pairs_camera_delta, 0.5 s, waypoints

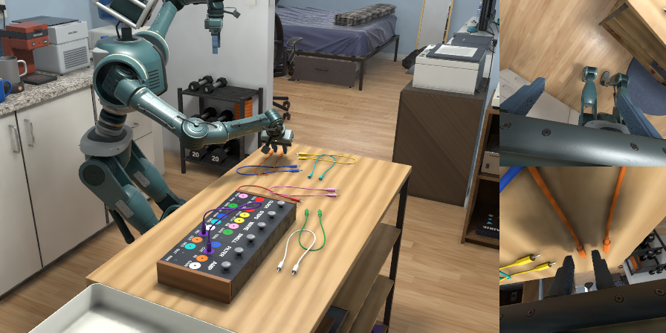R 117 -65 2091, 17 47 86, -95 -14 26, 28. L -136 -488 2246, -1 91 41, -4 41 -91, 110. Base. Camera 1621, 1 -91 -41

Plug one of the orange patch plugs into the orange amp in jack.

R: position x=+2 y=+11 z=+8 rotation rx=+0.0 ry=+0.1 rz=+0.0 | L: position x=+0 y=+0 z=+0
